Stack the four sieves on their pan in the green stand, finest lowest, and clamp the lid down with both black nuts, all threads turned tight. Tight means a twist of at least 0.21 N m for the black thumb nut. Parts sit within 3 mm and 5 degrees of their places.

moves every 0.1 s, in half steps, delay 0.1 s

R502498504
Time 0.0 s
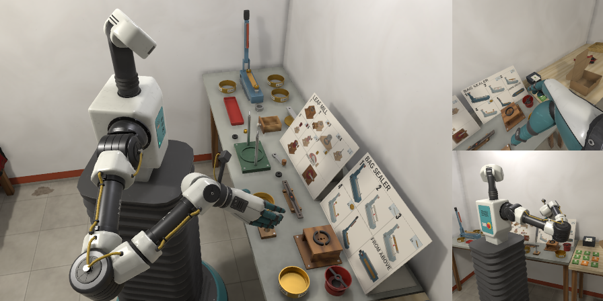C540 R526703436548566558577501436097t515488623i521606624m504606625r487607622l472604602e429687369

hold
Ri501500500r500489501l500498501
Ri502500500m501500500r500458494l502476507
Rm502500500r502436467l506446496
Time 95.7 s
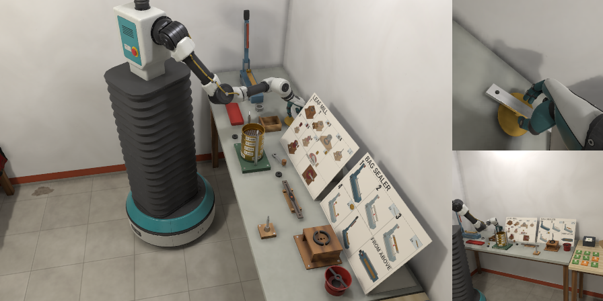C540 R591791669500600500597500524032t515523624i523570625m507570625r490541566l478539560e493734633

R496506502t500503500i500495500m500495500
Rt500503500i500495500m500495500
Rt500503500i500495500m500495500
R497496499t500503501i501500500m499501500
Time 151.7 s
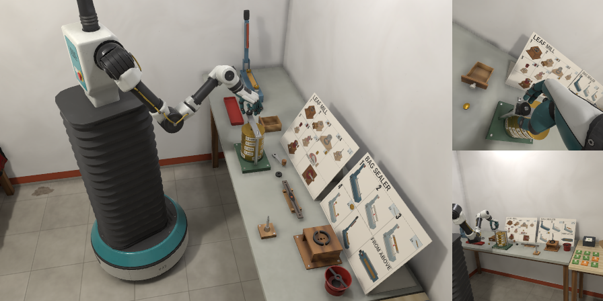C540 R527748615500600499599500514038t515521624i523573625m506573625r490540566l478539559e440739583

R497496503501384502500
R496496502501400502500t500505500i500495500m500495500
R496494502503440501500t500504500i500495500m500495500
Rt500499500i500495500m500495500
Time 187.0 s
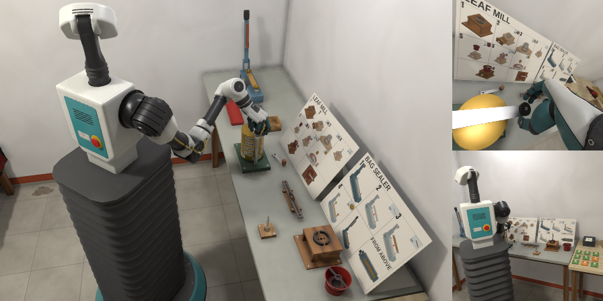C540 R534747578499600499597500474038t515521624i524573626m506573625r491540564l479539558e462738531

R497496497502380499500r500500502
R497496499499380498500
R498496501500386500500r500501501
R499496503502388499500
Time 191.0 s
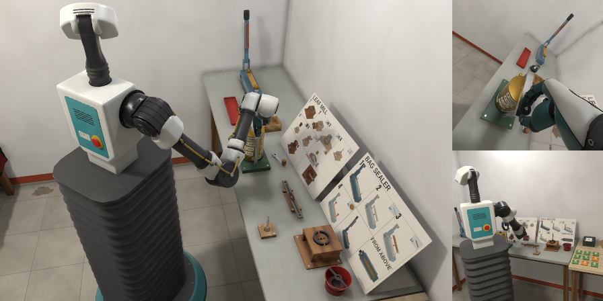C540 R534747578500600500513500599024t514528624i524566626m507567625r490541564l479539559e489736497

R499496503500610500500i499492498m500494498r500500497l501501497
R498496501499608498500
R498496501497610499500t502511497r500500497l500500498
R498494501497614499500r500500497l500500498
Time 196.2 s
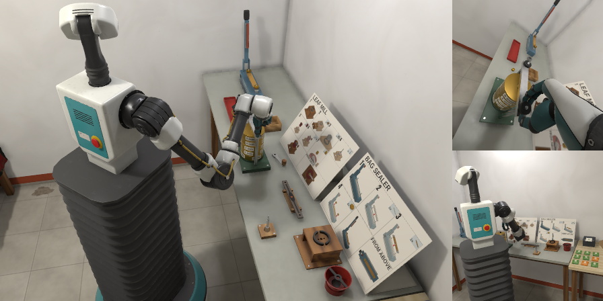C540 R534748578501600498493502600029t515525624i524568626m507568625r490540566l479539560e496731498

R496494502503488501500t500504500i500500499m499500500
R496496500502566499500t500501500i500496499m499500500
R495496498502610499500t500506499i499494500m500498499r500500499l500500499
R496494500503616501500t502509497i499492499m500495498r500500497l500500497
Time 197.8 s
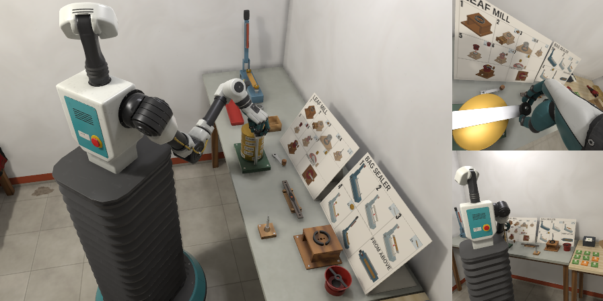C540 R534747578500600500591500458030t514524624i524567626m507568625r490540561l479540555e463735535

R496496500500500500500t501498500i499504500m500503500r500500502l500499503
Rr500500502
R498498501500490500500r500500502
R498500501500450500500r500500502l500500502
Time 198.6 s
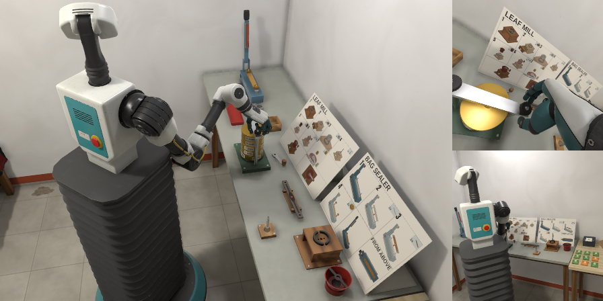C540 R534748578500600499599500516038t515521624i523573626m507573625r491540566l478539560e464741522

R498496501502384499500
R498496501502388499500
R496496502501390502500t500501500i500498500m500499500
R496496500501390502500t500505500i500494500m500495500
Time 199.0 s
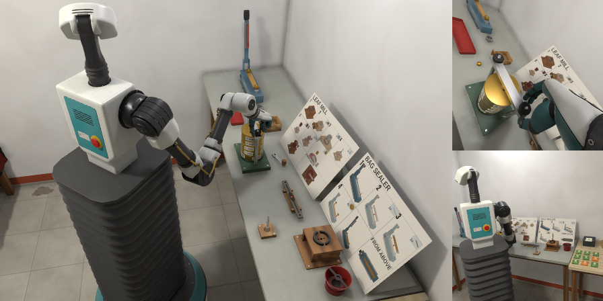C540 R534748578501600499559500581038t515521624i523573626m507573625r491540566l478539560e480740504

R496496502501388502500
R498496501501384502500t500505500i500494500m500495500
R498496501501382502500t500505500i500494500m500495500
R498494501503428503500i500494500m500495500
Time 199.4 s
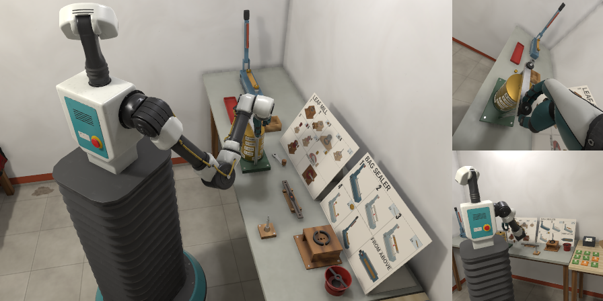C540 R534748578501600499487501599027t515526624i524567626m507567625r491540566l478539560e496731499

R498494501503514501500t500501500i500498499m500499500
R497496499501586502500t499505499i500497499m500499499r500500499l501500499
R497494497500614500500t500510497i499495498m500498498r500500497l501500497
R497494499502614499500t501513496i499493498m499495498
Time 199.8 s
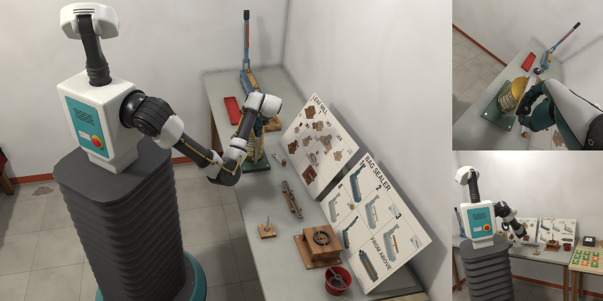C540 R534748578500600499501501600025t514526625i524565626m507566625r491540566l479539559e491734497

R498496501502612499500t502511497r500500497
R498494501499610498500i499492498m499493498r500500497l501500497
R498494501497610499500t503511497m500494498
R498494501497612499500i498492498r500500497
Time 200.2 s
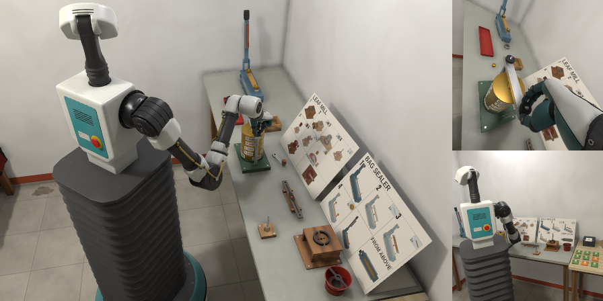C540 R534748578499600500568500573023t515528624i525565626m506565625r491540562l479539556e473742510

R498494501497616499500r499500497l500500498
R498494501497620499500t501510498i499494499m500496499
R496494502497622499500t500504499i500498499m500499499r500500501l500500499
R496494502499612498500t500499500i501501500m500501500l500500501
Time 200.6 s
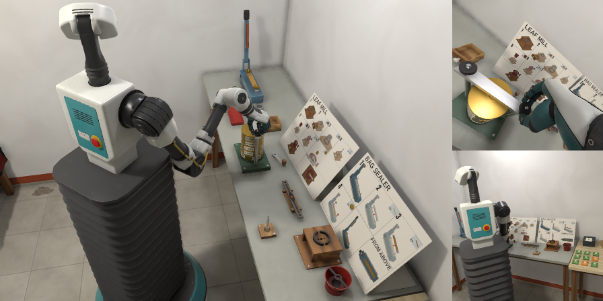C540 R534748578499600500600501503023t515527624i524565626m506565625r490539559l479539553e462739528

R497494499499540498500t500497500i500503500m500503500
R497494499497454499500t501495500i500505500m500505500
R497496497498396501500t501494500i499508500m500507500r500500502l500500502
R497496497500380500500t500496500m500505500l500500504
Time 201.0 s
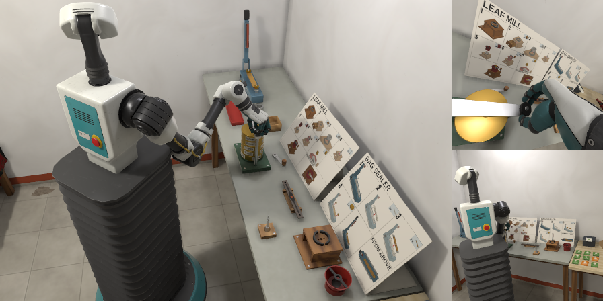C540 R534748578500600500600500492031t515523624i525569626m506569625r491539561l479539555e462740527

R497496499500380500500t500499500i499503500r500500502
R497496503500382500500r500500502l500500502
R497496503500388500500l500500502
R496498502500390500500r499500502
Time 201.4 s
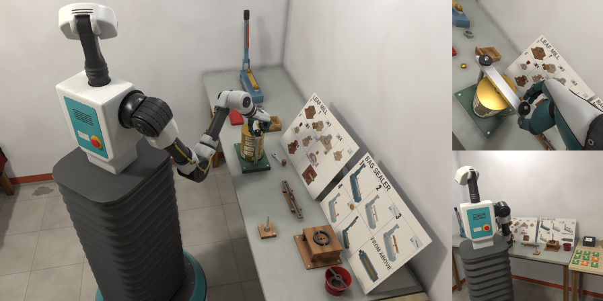C540 R534748578500600499576500565038t515521624i524573626m506573625r491539564l479539558e475742509

R496498500501390502500t500505500i500494500m500495500r499501502
R496496500501386502500
R497494499502384504500i500494500m500495500
R498496501502382504500t500504500i500493499m500495500
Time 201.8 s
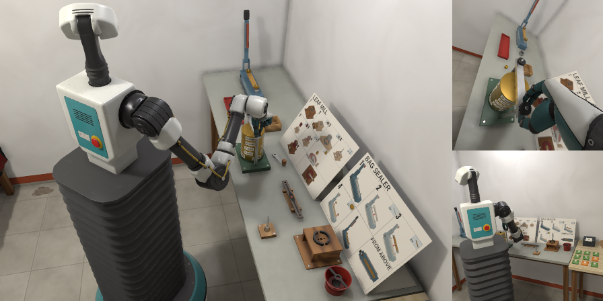C540 R533748578501600499511501599029t515525624i524568626m506569625r490540566l478539560e493734497

R498496501502414504500i500493499m500495500
R498496501501496502500t500504500i500498499m500499500
R497496499500572500500t500503499i500498499m500500499
R497496497502612499500t500508498i499497499m500498499r500500498l501500498
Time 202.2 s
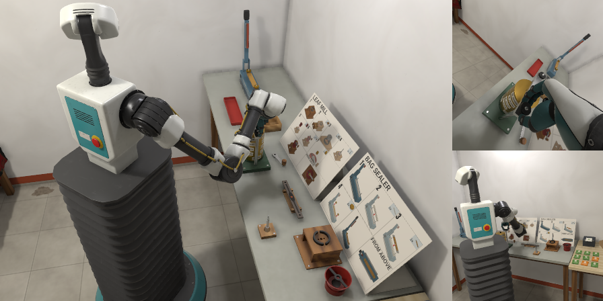C540 R534748578500600499478501598025t515526625i524565625m506566626r490540566l478539560e495731497

R497496499502616499500t501511497i499494499m500495498r500500497
R498496501502614499500l501500497
R499496503499610498500i498492498m500493498r500500497
R498496501499610498500t502510498m500494498r500500497l501500497
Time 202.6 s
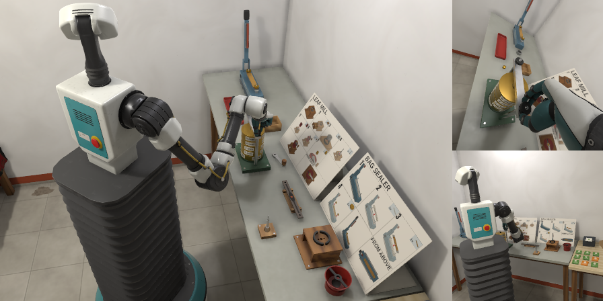C540 R534748578500600501551500586023t515528624i524566626m506566625r490540563l479539557e478741504

R498496501497612499500
R498496501498614501500i499493498r500500497l500500498
R498496501498618501500t501510498i499494499m500496499l500500498
R497496499497620499500t500505499i500497499m500498499r500500499l500500499
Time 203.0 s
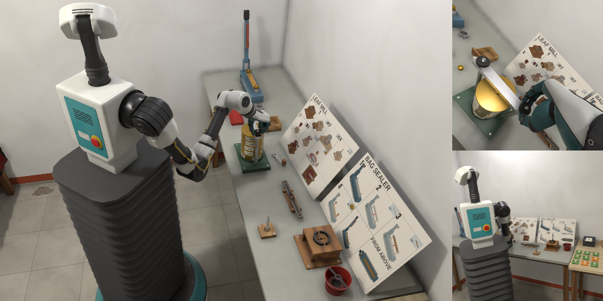C540 R534748578499600501596500527023t515527624i524565625m506565625r490540560l479539554e464741523

R496496502497620499500t500499500i500501500m500501500r500500501l500500501
R496494502497588499500t500498500i500503500m500503500
R497494499497546499500t500496500i499505500m500505500
Rt501494500i499508500m500507500r500500502l501500502
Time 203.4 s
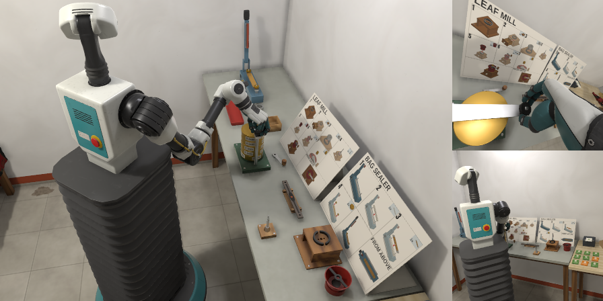C540 R534748578500600500592500460028t515525624i524567626m506567625r490540560l478539555e463735535

Ri500506500r500501504l501499502
Rt500498500i500503500m500503500l501499502
Rr500501503l500500502
Rr500500502l500500502
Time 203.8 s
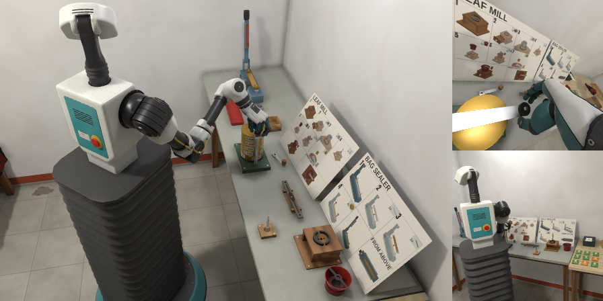C540 R534747577500600500591500458039t515520624i524573626m506573625r490540564l479539557e463735535

R497498503
Rl500500501
hold
hold
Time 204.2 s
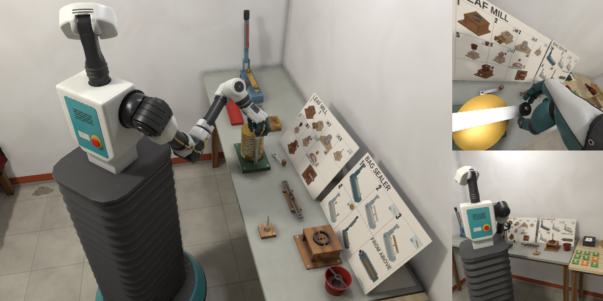C540 R534748578500600500591500458038t515520624i524573626m506573625r490540566l479539559e463735535

R497498499500454500500
R497498499500408500500
R497498497500380500500
R497496497502378499500
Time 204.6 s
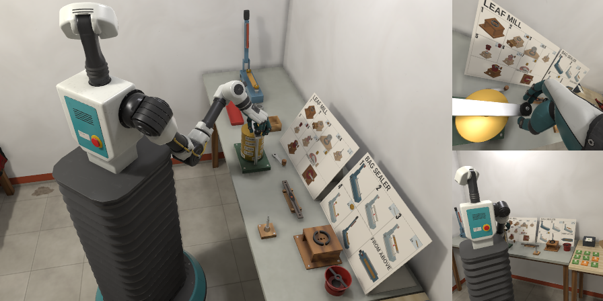C540 R534748578500600499600500494038t515520624i523573626m506573625r490540566l479539559e462740527

R497496499502382499500
R498496501502386499500
R498496501500388500500
R498496501500388500500t500501500i500498500m500499500
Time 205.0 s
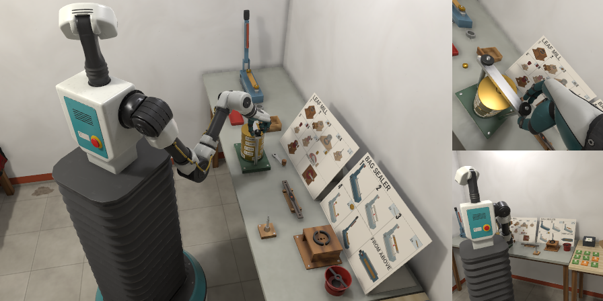C540 R534748578500600499575500567038t515520624i523573626m506573625r490540566l479539559e475742509

R496496500501386502500t500505500i500494500m500495500
R496496500501384502500
R497496499501382502500t500505500i500494500m500495500
R498496501502380504500t500504500i500494500m500495500
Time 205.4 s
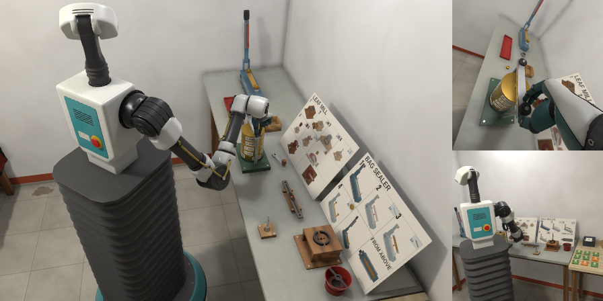C540 R534748578501600499507501600029t515525624i523568626m506569625r490540566l479539559e493733497

R498496501502428504500t500501500i500494500m500495500
R498496501501514502500t500499500i500499500m500495500
R497498499500586500500m500495500
R497496497502614499500t500506499i500496499m500499499
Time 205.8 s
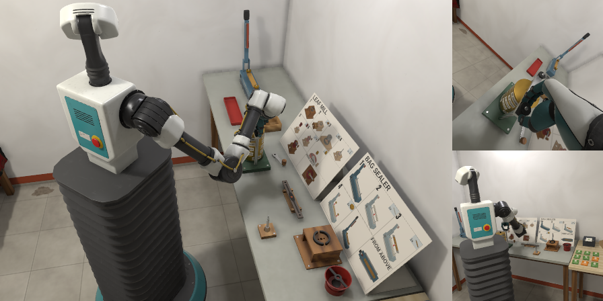C540 R534748578500600499482501598026t515524625i524565626m507564626r490540566l479539559e494732497

R497496497502616499500t501512497i499493498m500498498r500500498l500501498
R497496499500614500500t502515497i499492498m499495497r500500497l501500497
R498496501500614500500t502513497m499493497l501501497
R498496501499614498500t502511497i499492498m499492497r500500497l501501498
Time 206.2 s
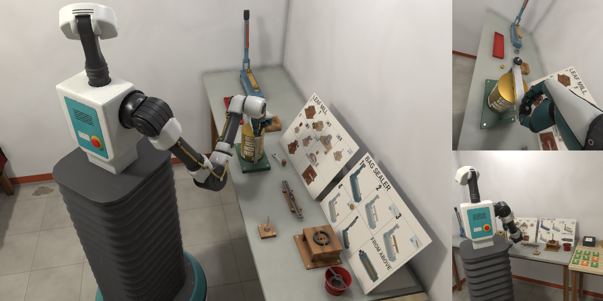C540 R533748578499600500555500584024t515527624i524564626m506566626r490540563l479539557e477742506

R498496501497614499500r500500497l501500498
R498496501497616499500t502512497l500500498
R497496499497620499500t502509498i499495498m500495498
R496496500497624499500t501503500i500499500m500499500r500500501l500501500
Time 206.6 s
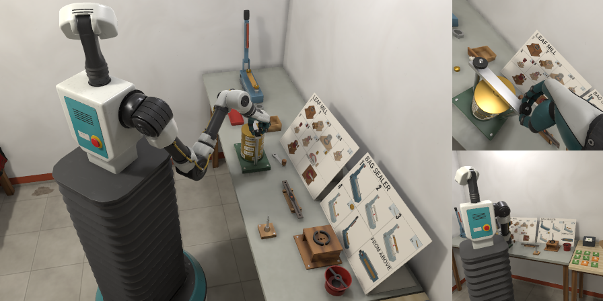C540 R534748578499600501597500522023t515526624i524563626m506565625r491540560l479540554e463741525

R496496500497610499500t500499500i500501500m500501500l500500501
R496496502497532499500t500497500i500503500m500503500
R496496500498446501500t500495500i500505500m500505500l500500501
R497496497500392500500t500494500i499509500m500507500r500500502l500500502
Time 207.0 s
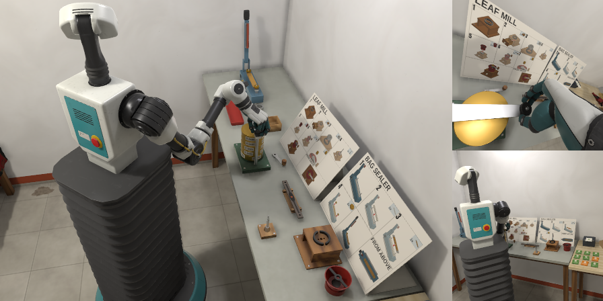C540 R534748578500600500597500477028t515524624i524566626m506568625r491540561l479540555e462738530

R497494497500382500500t500497500i499507500m500505500
R497496499502382499500i499504500
R498496501500386500500r500500502l500500502
R498496501500386500500i500499500
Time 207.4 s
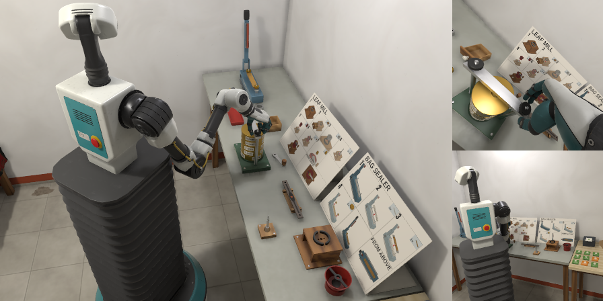C540 R534748578500600500586500551039t515520624i523573626m506573626r491540563l479540557e470743513

R499496503500388500500t500502500i500497500m500498500r499500502l500499502
R496496502501386502500t500505500i500494500m500495500
R496496500501386502500i500494500m500495500
R497496499502384504500t500504500i500494500m500495500r500500501
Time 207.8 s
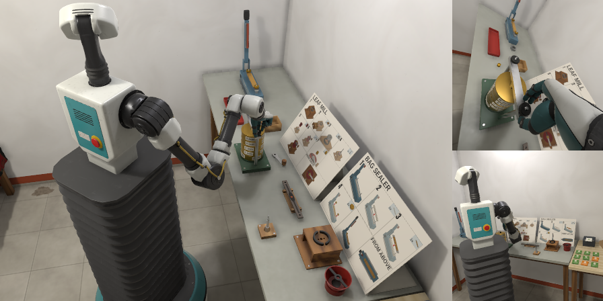C540 R534748578501600499526501596032t515523624i523570626m506570626r490540565l478539559e489736498

R498496501502380504500t500504500i500494500m500495500
R498496501503426503500t500504500i500494500m500495500
R498496501503514501500t500499500i500499500m500494500
R497498499500586500500t499504499i500497499m500499499
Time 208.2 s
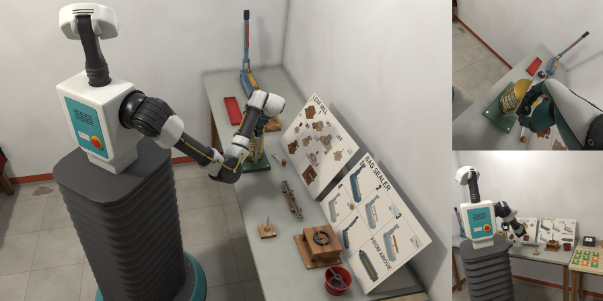C540 R534748578500600500467500594025t516525625i524564626m506565626r490540566l478539559e497730498

R497496499500614500500t500509498i499495498m500498498r500501498l501500499
R497496499500616500500t502513497i499493498m500497498r500500497l501501497
R498496501500614500500m500495498
R498496501499614498500t503512497i499492498m500494498r500500497
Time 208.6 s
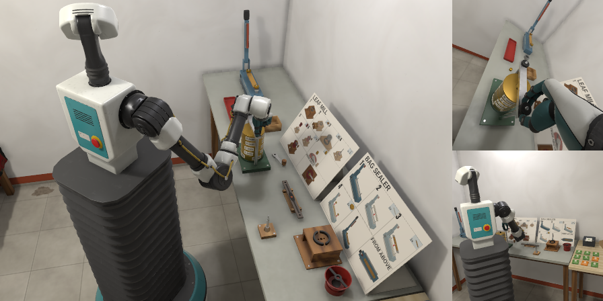C540 R533748578500600500538500592023t514527624i524564626m506565625r490540564l479539557e482740502

R498496501499612498500r500500497l500500498
R498496501499614498500l500500498
R498496501497616499500r500500497l500500498
R496496502497620499500t502509498i499494498m500496498
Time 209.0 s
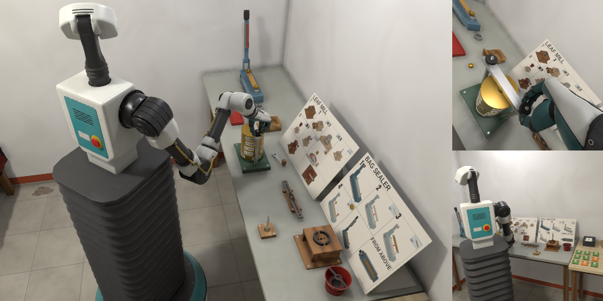C540 R534748578500600501591500541023t514527624i524564626m507565625r490540561l479540555e465742520

R496496502497622499500t501503500i500498500m500499500r500501500l501500500
R496496502497616499500t500499500i500501500m500501500r500500502l500500501
R496494502497578499500t500497500i500503500m500503500
R496494502498536501500t500495500i500505500m500505500l500500501
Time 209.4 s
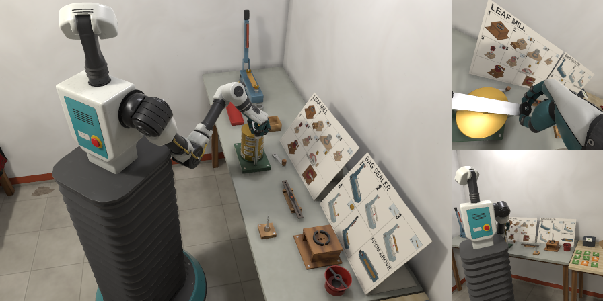C540 R534748578500600500594500465026t514525624i525565626m507566626r490540561l479540555e463735534

R497496499500508500500t501493500i500510500m500507500r500500502l500500502
Rt501497500i499508499l501499503
Ri499504499m500503500r500500502
R496496500r500500502l500500502
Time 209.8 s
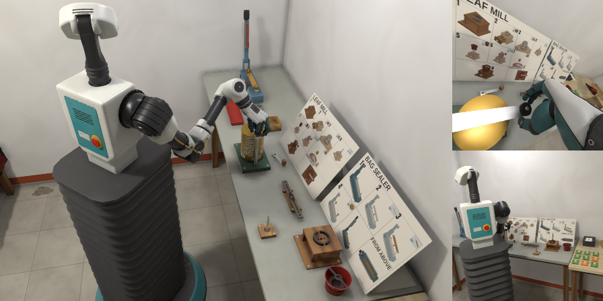C540 R534748578500600500591500458039t515520624i524574625m507573626r490540563l479539557e463735535

R496496502500476500500i500499500r500500502l500500502
R496498502500432500500
R499498498500396500500r500500501
R498498494500380500500
